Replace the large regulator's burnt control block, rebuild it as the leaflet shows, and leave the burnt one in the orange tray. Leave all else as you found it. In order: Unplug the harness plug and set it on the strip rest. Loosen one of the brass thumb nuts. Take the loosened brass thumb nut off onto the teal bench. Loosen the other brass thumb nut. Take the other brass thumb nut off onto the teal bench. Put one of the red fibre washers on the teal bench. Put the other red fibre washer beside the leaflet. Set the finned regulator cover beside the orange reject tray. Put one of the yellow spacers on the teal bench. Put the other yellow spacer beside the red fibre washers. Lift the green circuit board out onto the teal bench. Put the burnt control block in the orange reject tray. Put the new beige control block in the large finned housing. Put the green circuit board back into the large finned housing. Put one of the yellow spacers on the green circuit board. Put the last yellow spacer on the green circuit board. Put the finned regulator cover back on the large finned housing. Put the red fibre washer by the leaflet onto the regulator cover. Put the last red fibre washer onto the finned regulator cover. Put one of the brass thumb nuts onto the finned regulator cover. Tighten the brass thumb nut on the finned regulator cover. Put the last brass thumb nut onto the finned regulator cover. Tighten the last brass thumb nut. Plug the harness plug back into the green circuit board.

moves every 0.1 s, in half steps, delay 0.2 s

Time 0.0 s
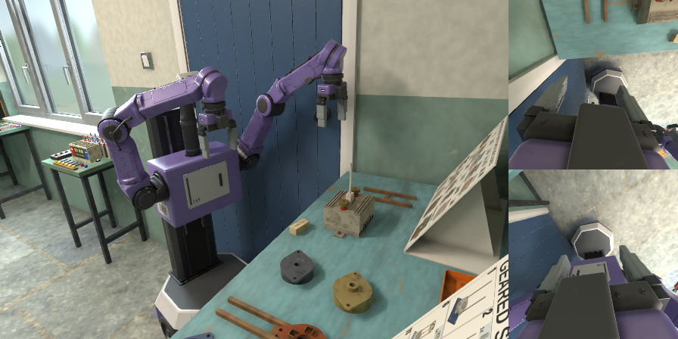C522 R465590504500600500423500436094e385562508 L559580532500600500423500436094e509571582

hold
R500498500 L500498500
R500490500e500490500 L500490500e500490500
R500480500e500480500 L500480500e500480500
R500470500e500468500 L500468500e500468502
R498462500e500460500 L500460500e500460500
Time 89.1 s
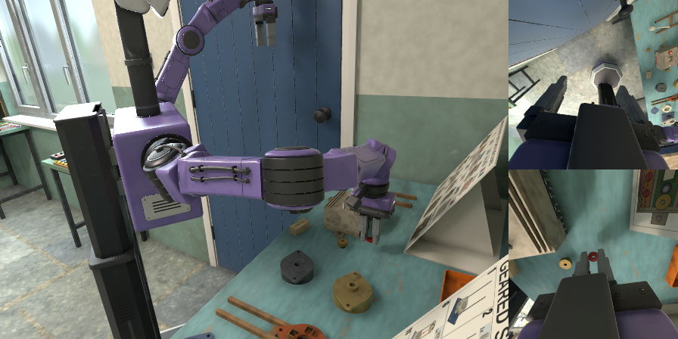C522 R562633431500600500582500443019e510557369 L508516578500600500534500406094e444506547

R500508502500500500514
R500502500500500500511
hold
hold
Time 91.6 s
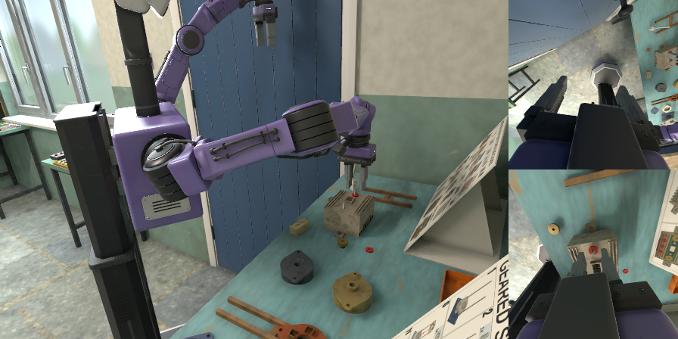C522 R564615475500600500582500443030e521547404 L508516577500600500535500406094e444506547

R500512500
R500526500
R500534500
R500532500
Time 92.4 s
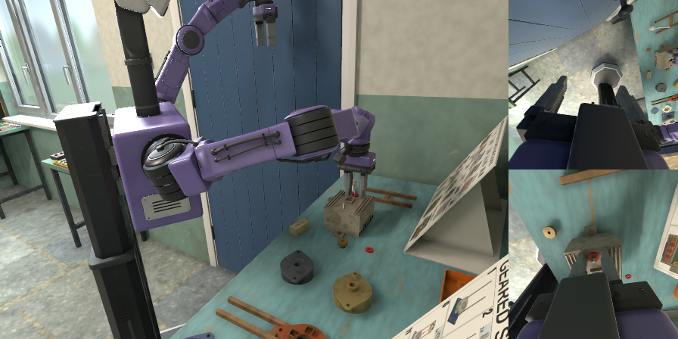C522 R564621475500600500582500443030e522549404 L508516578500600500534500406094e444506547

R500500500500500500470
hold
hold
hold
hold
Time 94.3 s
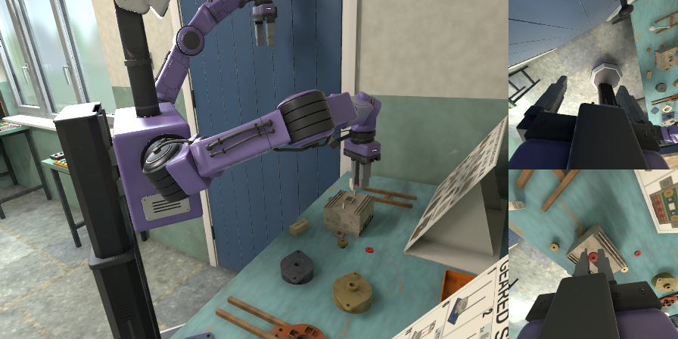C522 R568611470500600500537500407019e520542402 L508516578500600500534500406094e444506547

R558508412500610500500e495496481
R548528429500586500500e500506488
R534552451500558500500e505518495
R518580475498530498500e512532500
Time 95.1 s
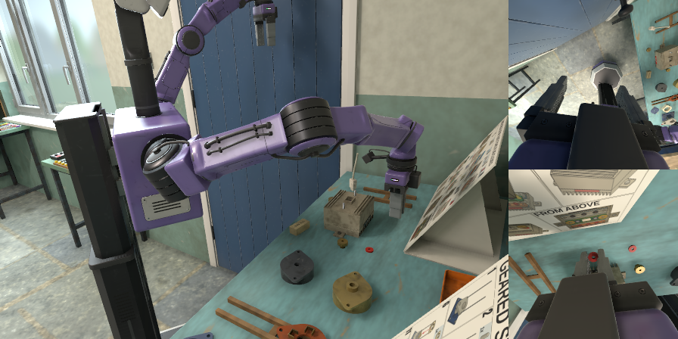C522 R584625446500600500442500419019e520545397 L508516577500600500534500406094e444506547

R500540502
R500520502
R498508500500500500515
R500500500502500500511
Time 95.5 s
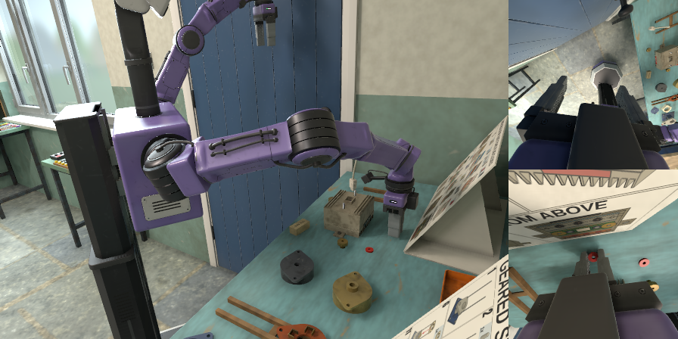C522 R584637446500600500442500418019e522550399 L508516578500600500534500406094e444506547

hold
hold
hold
hold
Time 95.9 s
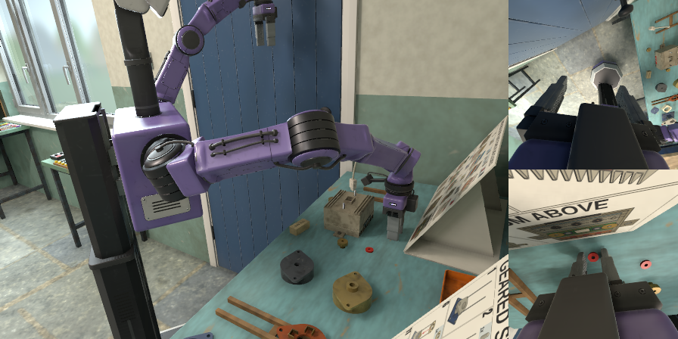C522 R584638446500600500442500418030e522551399 L508516578500600500534500406094e444506547

R500474500
R500446500e493478491
R500412500e488466486
R496398501500496500506e486460488
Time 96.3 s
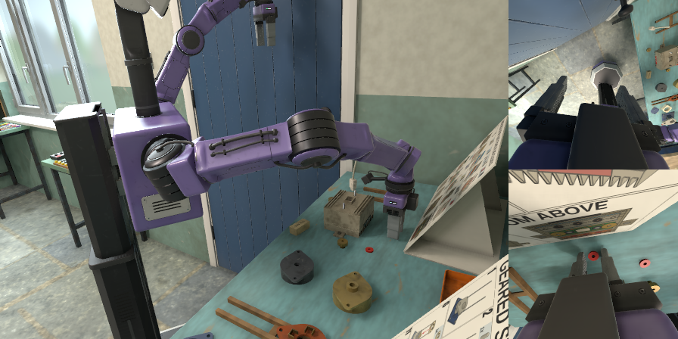C522 R584636446500600500442501418030e522550399 L508516578500600500534500406094e444506547

R486404510500484500500e485460490
R475426518498464502500e487472490
R459456532498430502500
R447478542500400500500
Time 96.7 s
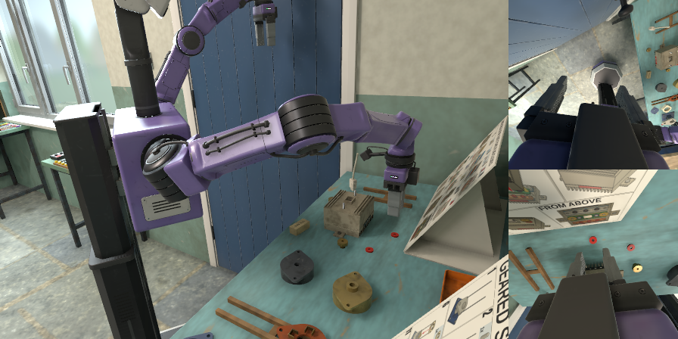C522 R582618447501600501448501415036e519543396 L508516578500600500534500406094e444506547

R435496551500382500500e498506486
R431500552500378500500e502512488
R429502552498378502500e505516495
R433502550500382502500e506516499
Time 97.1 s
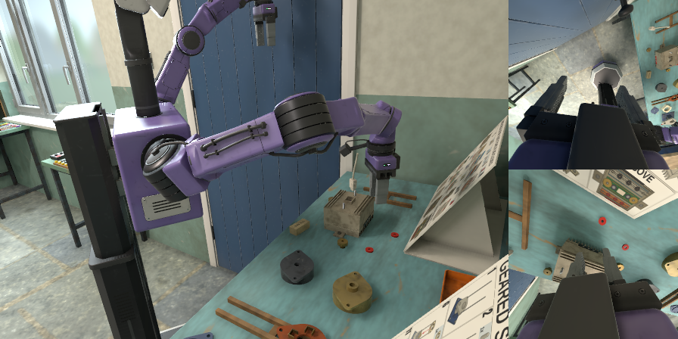C522 R572614455501600500511500401036e518541393 L508516578500600500535500406094e444506547

R445502544500402502500e506514503
R456502534500426500500e504510503
R475500518500458500500
hold
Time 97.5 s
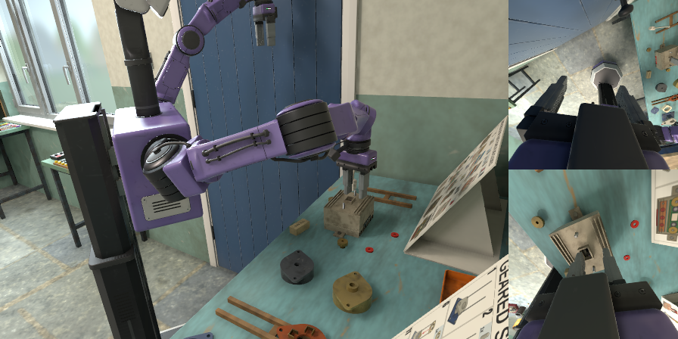C522 R560614464500600500574500432036e518544393 L508516578500600500534500406094e444506547

hold
hold
R500514500500500500500
R500526500
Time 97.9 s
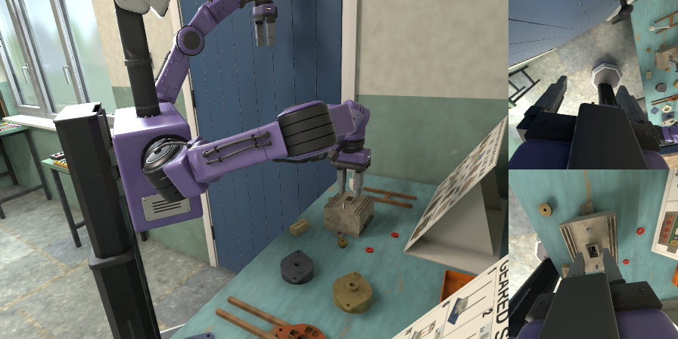C522 R558614466500600500582500442036e519545393 L508516577500600500534500406094e444506547

R498534500
R500530500
R500520500
R500508500
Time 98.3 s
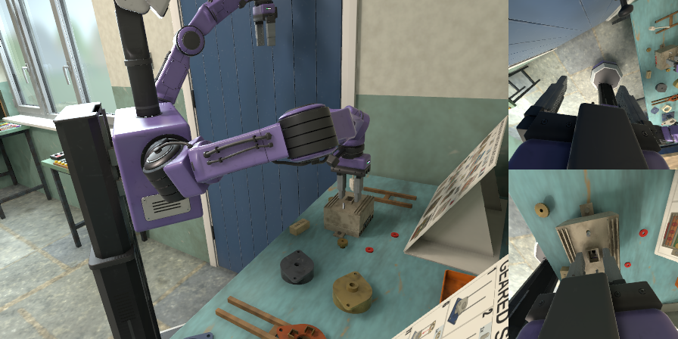C522 R558619466500600500582500443036e519546393 L508516578500600500534500406094e444506547

hold
R500500500500500500465
hold
hold
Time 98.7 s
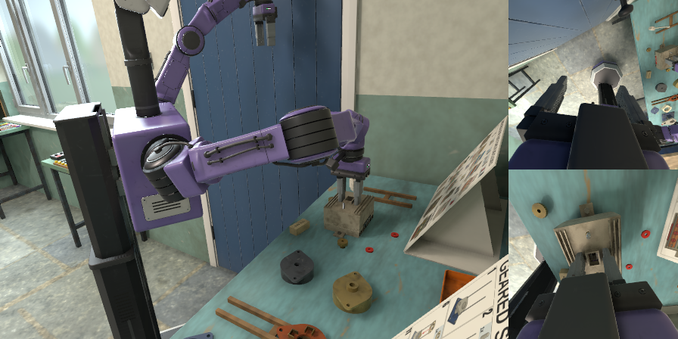C522 R558621466500600500582500442033e520547394 L508516578500600500534500406094e444506547

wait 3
R500480500
R500460500
R500442500e493480495
R498436500e492480497
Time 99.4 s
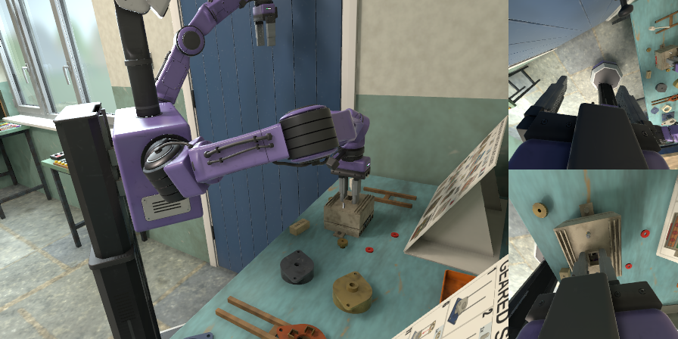C522 R558619466500600500582500443024e519547393 L508516578500600500534500406094e444506547

R498436500
R500438500
R503442492
R507444479
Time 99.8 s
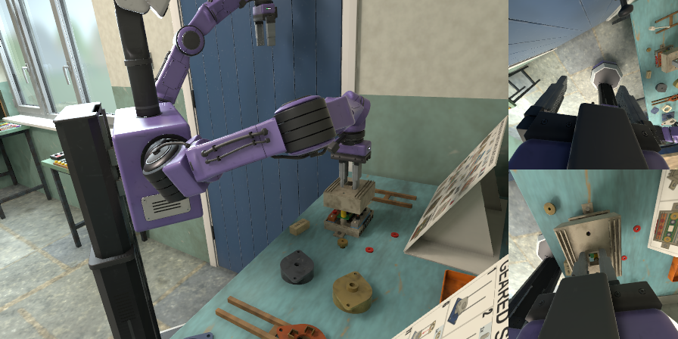C522 R558607466500600500582500443024e518542393 L508516577500600500534500406094e444506547

R514458448e486496463
R521474418e483508443
R529488393e479518430
R532496384e475520429
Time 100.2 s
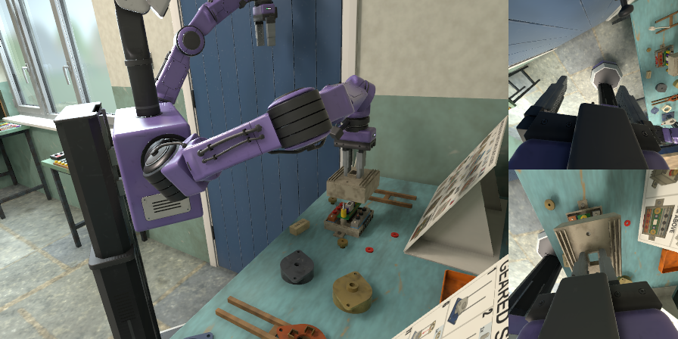C522 R559598460500600500582500443024e515539390 L508516578500600500534500406094e444506547

R533500382e472524433
R533500382e471524439
R533498382e472526445
R533498382
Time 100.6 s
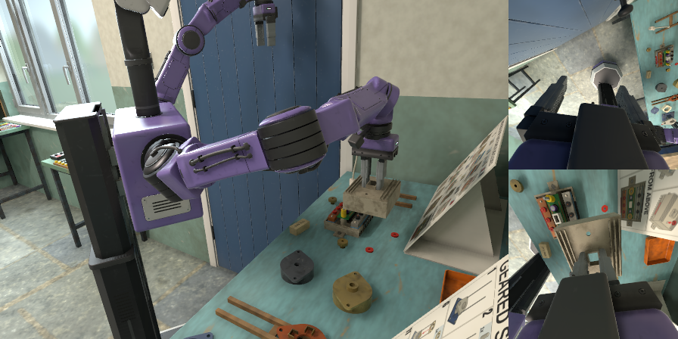C522 R566598438500600501582500443024e511543376 L508516577500600500534500406094e444506547

R533500380
R532506386
R527524405
R519550432
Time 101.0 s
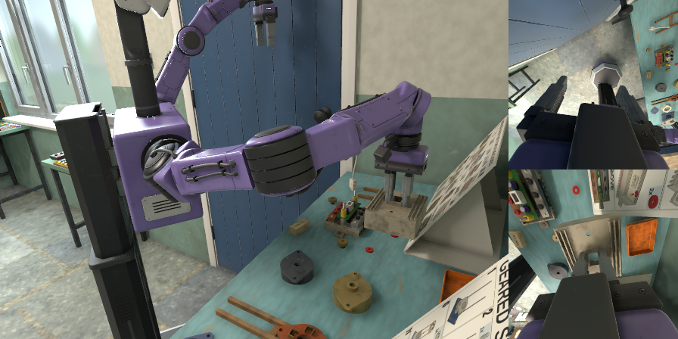C522 R572598415500600500582500443024e505547366 L508516577500600500534500406094e444506547

R510582463
R504604485e502536490
R501606496e503534494
R498592500e506528499
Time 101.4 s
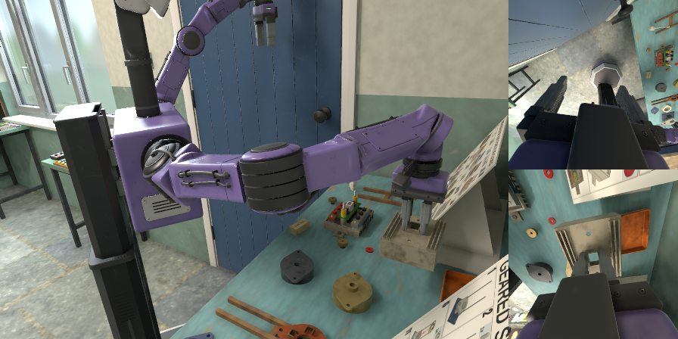C522 R576609403500600500582500443024e503552362 L508516577500600500534500406094e444506547

R498568502
R497544504
R499522504
R500508502500500500514
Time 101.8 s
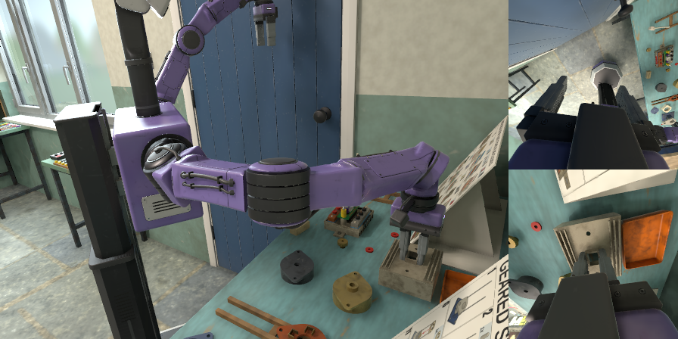C522 R576626403500600500582500442024e504558361 L508516577500600500534500406094e444506547

R500502500500500500512
hold
hold
hold
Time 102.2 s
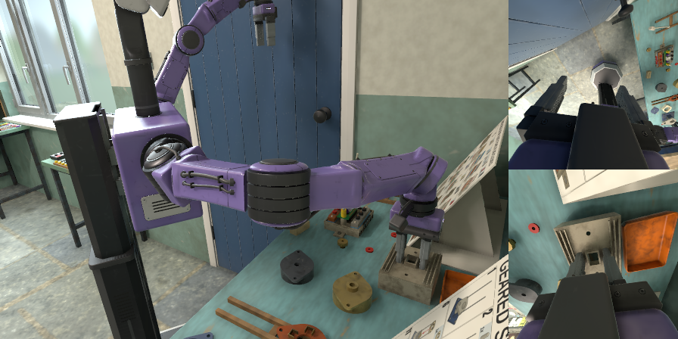C522 R576627403500600500582500443036e504558362 L508516578500600500534500406094e444506547

hold
R500474502
R497446504500500500494
R491428521
R481434542
R468458572
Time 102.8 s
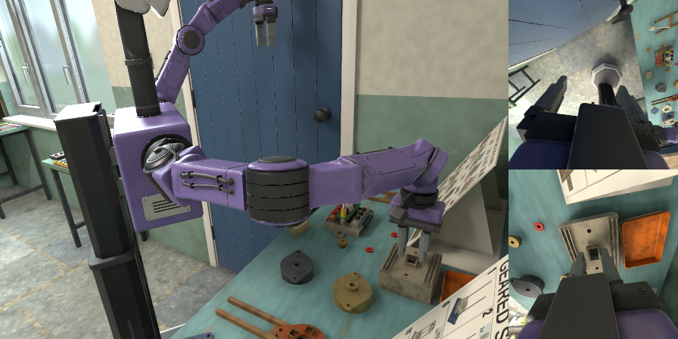C522 R576621403500600500582500443030e504557361 L508516577500600500534500406094e444506547

R459482595e515486521
R451498608e522488528
R450502614e525484534
R448502613e528478541
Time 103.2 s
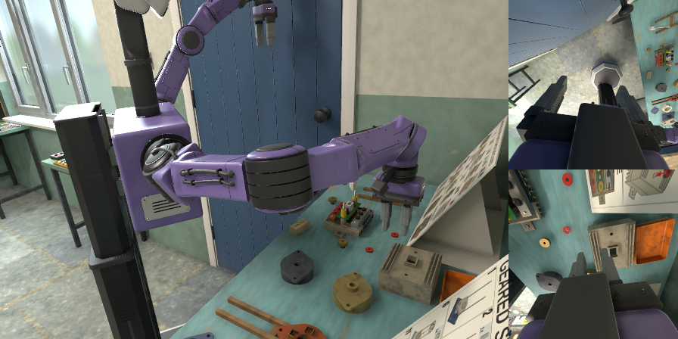C522 R569614418501600500582499443030e504553363 L508516578500600500535500406094e444506547

R448502613e529478547
R448502613e530476555
R450502612e529478559
R459500595e526482555
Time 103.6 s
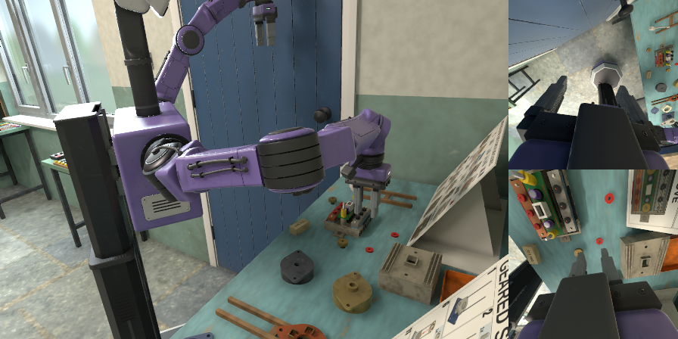C522 R559614439500600499582499442030e510549371 L508516577500600500534500406094e444506547

R469500570
R482500540
hold
hold
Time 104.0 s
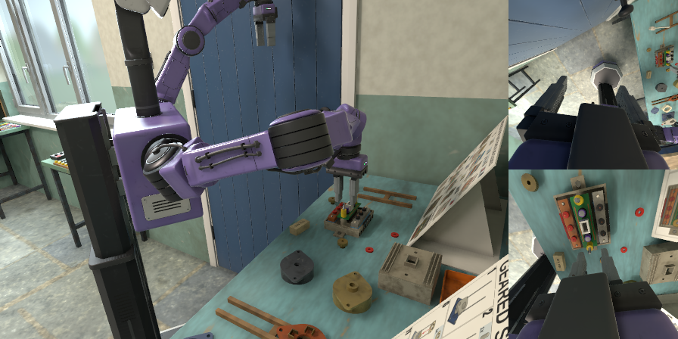C522 R552615456500600499582499442030e515545381 L508516578500600500534500406094e444506547

hold
hold
R500512500
R500528500
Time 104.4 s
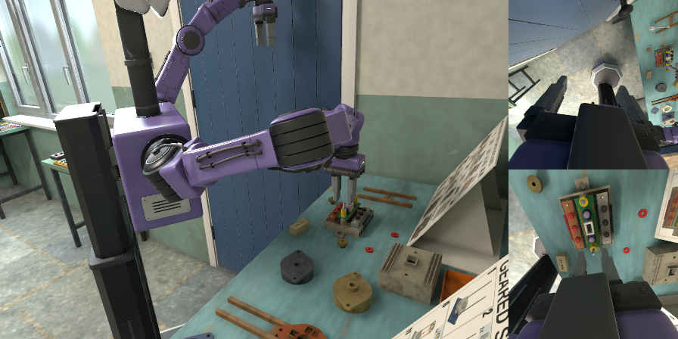C522 R551615457500600500582500443030e515545383 L508516577500600500534500406094e444506547

R500540500
R500540500
R500538500
R500534500
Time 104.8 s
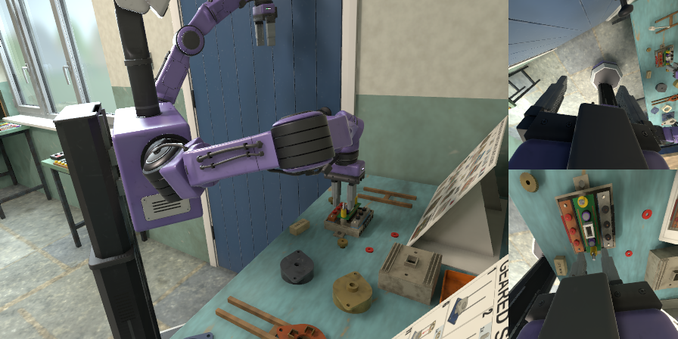C522 R551620457500600500582500442030e516547383 L508516578500600500534500406094e444506547

R500522498
hold
hold
hold
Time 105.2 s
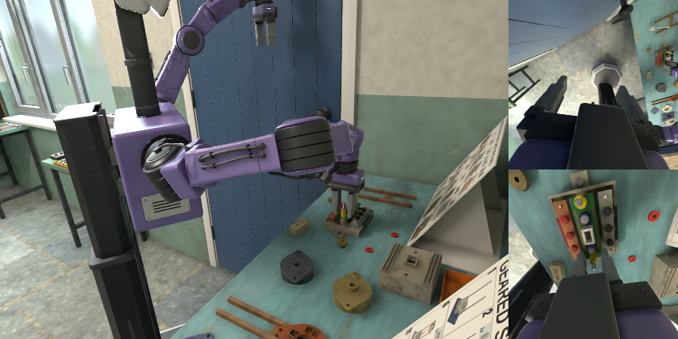C522 R552626457500600500582500443030e517549384 L508516578500600500534500406094e444506547

R500500500500500500470
hold
hold
hold
hold
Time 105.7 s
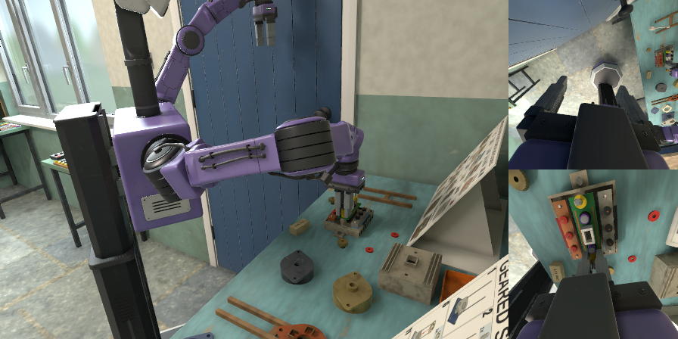C522 R552626457500600500582500443013e517549384 L508516578500600500534500406094e444506547

hold
R500480500e498498498
R500460500e495490495
R500446500e493484495
R498442500
R498442500
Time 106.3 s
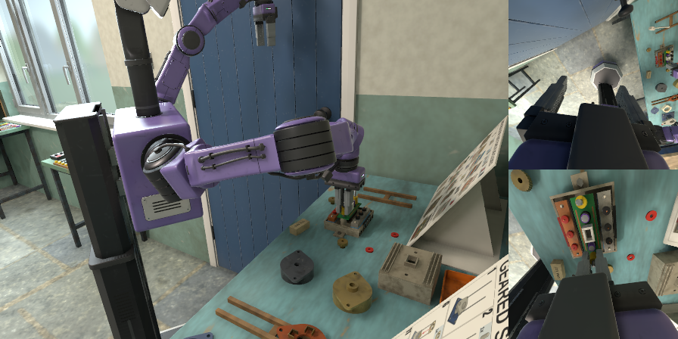C522 R552622457500600500582500443013e516548383 L508516578500600500534500406094e444506547

R500444498
R503456482
R504470460
R505484428e474516443
